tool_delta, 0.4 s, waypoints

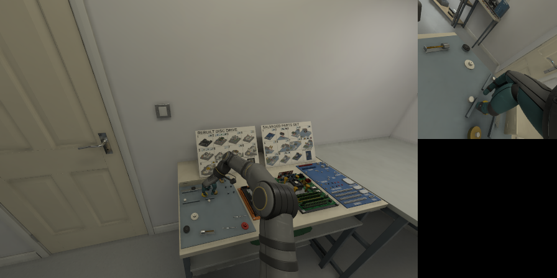R 1 575 508, 0 100 0, -98 0 -21, 11, tips 13 23 104, 13 56 105, 5 37 62. Base. Camera 629, 0 46 89, 100 0 0

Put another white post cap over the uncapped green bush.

R509501536500500500501t500501500i500500500m500500500 B500500500
